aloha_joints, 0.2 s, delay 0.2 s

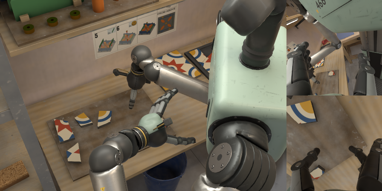R joints -10 3 11 120 31 -104 48, 405 -351 70, 15 1 -99, 5 -100 0, 79, tips 0 -49 145, 23 101 131, 0 47 147, -23 100 132. L joints 35 38 -40 136 -71 32 107, 203 -26 371, -63 -74 -25, -53 64 -56, 126, tips 0 76 145, 23 -74 147, 0 -74 147, -23 -74 147. Torso joints 917. Camera 207 641 1190, 10 -66 -74, -99 -16 0
[0.609, 0.657, -0.701, 2.367, -1.236, 0.561, 1.860, 1.00, 0.000, 0.076, 0.145, 0.023, -0.074, 0.147, 0.000, -0.074, 0.147, -0.023, -0.074, 0.147, -0.172, 0.058, 0.189, 2.087, 0.544, -1.807, 0.831, 0.62, 0.000, -0.049, 0.145, 0.023, 0.101, 0.131, 0.000, 0.047, 0.147, -0.023, 0.100, 0.132, 0.917]

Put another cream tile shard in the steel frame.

[0.608, 0.657, -0.701, 2.369, -1.236, 0.560, 1.861, 1.00, 0.000, 0.076, 0.145, 0.023, -0.074, 0.147, 0.000, -0.074, 0.147, -0.023, -0.074, 0.147, -0.011, -0.015, 0.095, 1.927, 0.463, -1.735, 0.715, 0.63, 0.000, -0.049, 0.145, 0.023, 0.103, 0.129, 0.000, 0.047, 0.147, -0.023, 0.103, 0.129, 0.917]
